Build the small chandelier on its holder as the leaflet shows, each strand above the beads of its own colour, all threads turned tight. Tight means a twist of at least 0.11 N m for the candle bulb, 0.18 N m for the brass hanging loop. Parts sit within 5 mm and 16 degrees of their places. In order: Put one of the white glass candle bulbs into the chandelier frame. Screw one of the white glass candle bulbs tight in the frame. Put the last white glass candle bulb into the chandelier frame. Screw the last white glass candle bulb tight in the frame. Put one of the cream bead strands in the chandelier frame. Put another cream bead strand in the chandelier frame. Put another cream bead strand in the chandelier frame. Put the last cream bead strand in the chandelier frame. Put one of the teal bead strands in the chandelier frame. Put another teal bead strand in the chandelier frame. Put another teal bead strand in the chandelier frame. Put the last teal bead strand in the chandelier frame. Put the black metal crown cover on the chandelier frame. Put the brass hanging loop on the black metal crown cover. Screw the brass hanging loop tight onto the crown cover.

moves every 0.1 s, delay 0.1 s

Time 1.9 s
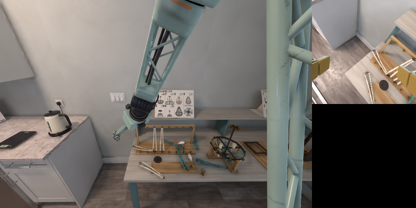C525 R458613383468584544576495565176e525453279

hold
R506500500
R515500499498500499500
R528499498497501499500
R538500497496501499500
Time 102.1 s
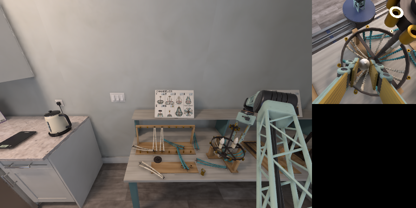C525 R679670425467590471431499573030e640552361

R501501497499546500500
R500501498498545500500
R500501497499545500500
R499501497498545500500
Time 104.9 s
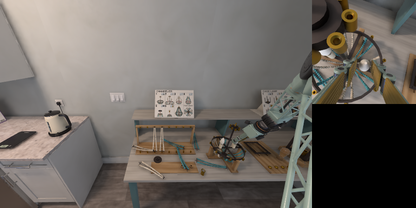C525 R678670422487590541594499533042e635505331

R503500502500453501500
R502501502500453502500
R502501503500453502500
R501502503500453501500
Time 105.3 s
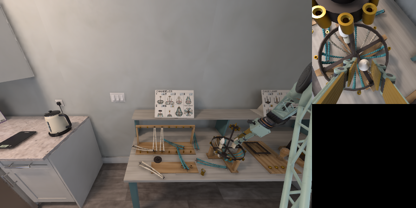C525 R679670423465591523554499584042e645520337

R500501504500453501500
R499501504500454501500
R499502504500454500500
R498501503499453500500
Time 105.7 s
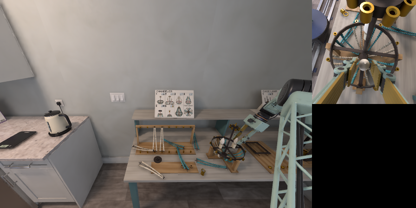C525 R680670424457590497491499600042e647538348

R497501504499453500500
R496501504499453500500
R496501502499453499500
R496500502499453499500
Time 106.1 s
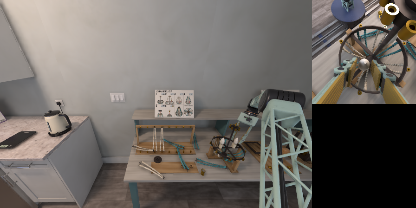C525 R679670425467590472432498573042e641551361

R496501502498453498500
R496500502499453498500
R496499501499455498486
R498498501499470498500
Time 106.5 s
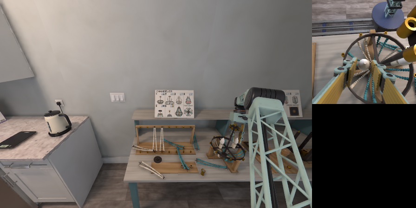C525 R678671426491590458401498516042e628549368

hold
hold
hold
hold
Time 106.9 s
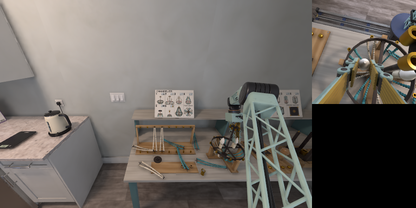C525 R677671426504590456401500490031e622544369

R499499500500503500500
R500500500501518500495
R501500500501535500500
R503500499500545501500
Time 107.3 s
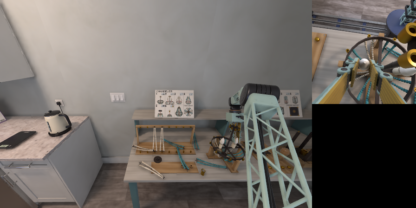C525 R678671426498590457400500506031e624546369

R503500498500547500500
R503500498500546499500
R502500497500546498500
R502500497499546499500
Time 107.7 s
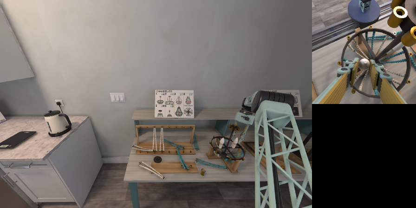C525 R679671426470590468425498567030e638554364

R501500497499546499500
R501500497499545500500
R500500497498545500500
R500500497498545501500
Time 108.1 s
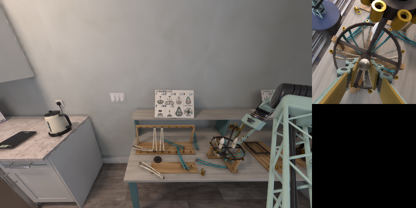C525 R679671424457590495483497598030e646542352

R500500497498545501500
R499500497498545501500
R499500497497545501500
R498500498496544502500
